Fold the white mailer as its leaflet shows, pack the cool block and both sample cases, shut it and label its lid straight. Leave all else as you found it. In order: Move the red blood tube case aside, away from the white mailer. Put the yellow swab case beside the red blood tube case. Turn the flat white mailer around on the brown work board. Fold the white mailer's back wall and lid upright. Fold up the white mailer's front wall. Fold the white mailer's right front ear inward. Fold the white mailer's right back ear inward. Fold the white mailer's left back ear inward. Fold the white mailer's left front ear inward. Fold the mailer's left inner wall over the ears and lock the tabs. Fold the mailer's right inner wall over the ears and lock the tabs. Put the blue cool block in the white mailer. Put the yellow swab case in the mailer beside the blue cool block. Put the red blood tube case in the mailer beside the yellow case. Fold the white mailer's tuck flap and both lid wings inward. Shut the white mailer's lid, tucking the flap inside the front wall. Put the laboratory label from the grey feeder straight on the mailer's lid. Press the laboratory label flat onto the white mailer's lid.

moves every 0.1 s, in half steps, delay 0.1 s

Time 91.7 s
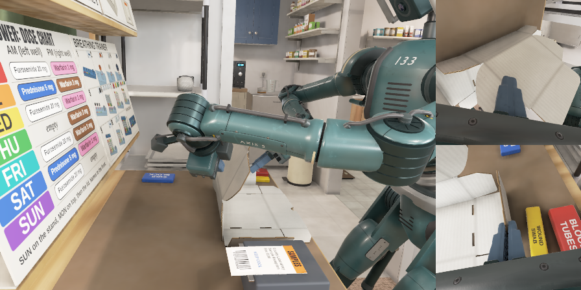C514 R527582500425566496494499600003e572533576 L504553421519562576517422560000e566527356

R519506495 L551436471502468517500e589482404
R515504497 L566440489503464520500e599482411
R513504498499498497500 L576448509504462521500e606482422
R510504499 L580458525504462521500e599472439
L580476545502460522500e586470454
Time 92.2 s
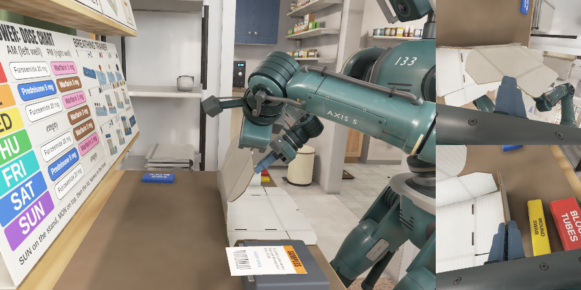C514 R531582499425566495493500600003e573533576 L520538417482561577511423563000e593521333

L576494561501460523500e562480471
L550504565504466521500
L523510564504470516500
L505516560503472515500
L483516555502472517500
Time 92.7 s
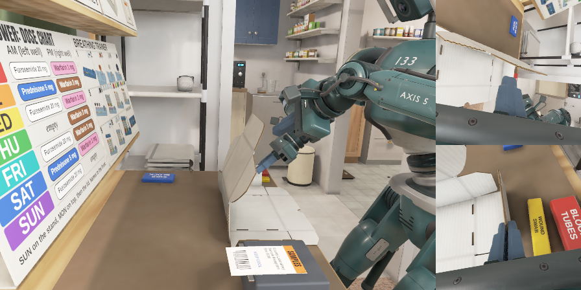C514 R531582499425566494493500600003e573533576 L533538433447554566504424565000e595522332

L459510543502472517500
L433494521500480512500
L415482500495492504500
L404482491488496500500e453476526
Re494494499 L399488491484494500500e449476533
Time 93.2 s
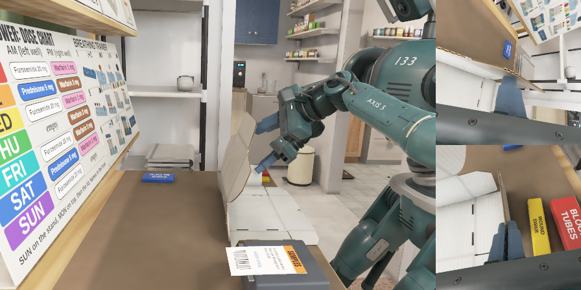C514 R531582499425566494493500600003e573533576 L518537440432549555500426567000e580526342

L395498491484494500500e450482539
L395508491484494500500e455488539
L398520490482494499500e455490543
L404528491482494499500e459496543
L417532492485496498500e465498542
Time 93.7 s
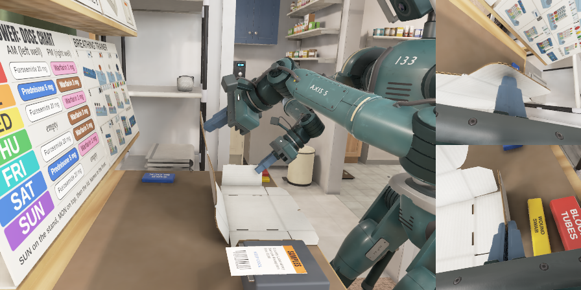C514 R531582499425566494493500600003e572532576 L489539438430557543496437578000e567523354

L432530494488496498500e473500535
L452526496491496500500e481498526
L470516497e489500515
L486508497497500501500e496502507
hold
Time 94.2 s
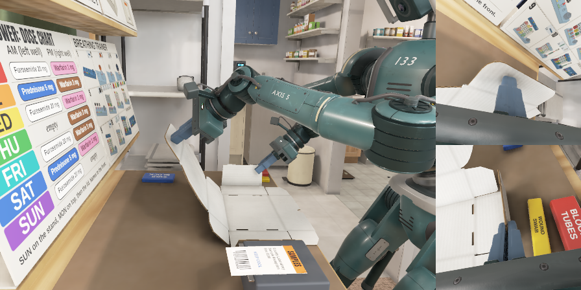C514 R531582499425566494493500600003e572533576 L475546437430561536493444582000e562523360

hold
hold
L528486500504502500500
L557470500511506501500
L582464501515506502500
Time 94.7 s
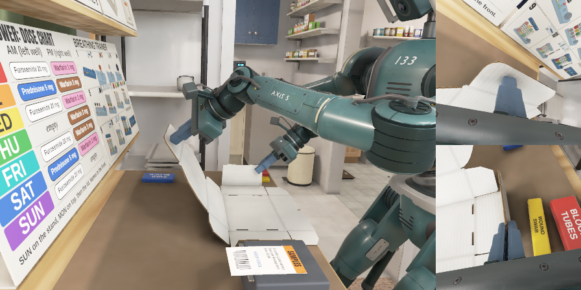C514 R531582499425566494493500600003e572532576 L479543437430560538495442581000e565523356

L598466505518506501500
L608474508518506501500e550506448
L611484508518506501500e554506450
L608496508519506499500e553508454
L607506506519506499500
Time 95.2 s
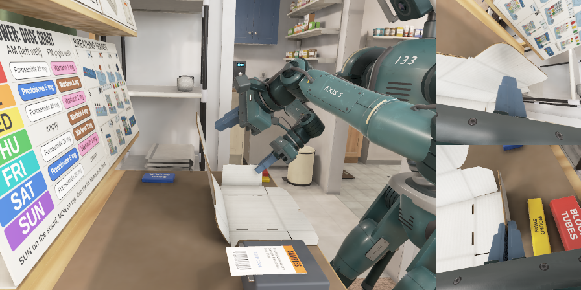C514 R531582499425566494493500600003e572532576 L507536438431552551500430571000e579525343

L603514497514506499500
L595520490510504499500
L560514492
hold
L502502501
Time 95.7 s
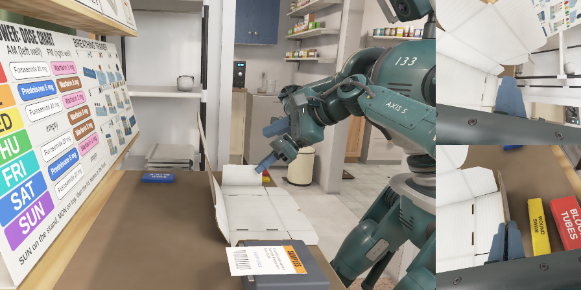C514 R531582499425566494493500600003e572533576 L529539437433547558502423564000e591527335

hold
L498502499498504499536
L486508488489522499500e512468486
L475514472479538500500e518450480
L466512462476546502500e510452487
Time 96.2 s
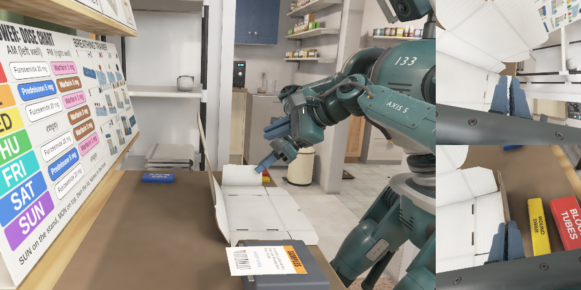C514 R531582499425566494493500600003e572532576 L527541435440551562508427568015e593522333

L466512462477548503500
L468512463476548505500
L465514460474552508500
L464512459474558513500
L463512456475560516500
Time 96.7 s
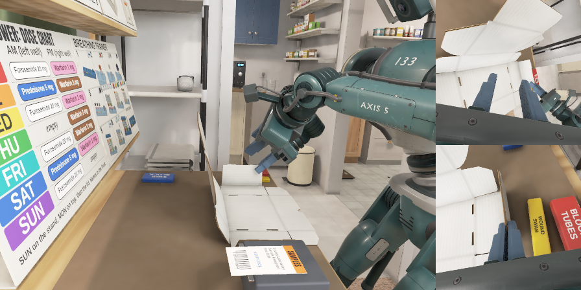C514 R531582499425566494493500600003e572533576 L518544424467563570545445571036e589518335

L461514455477558517500
L459514454479556520500
L459514454480556523500
L458514453482558524500
L457520462484554523500
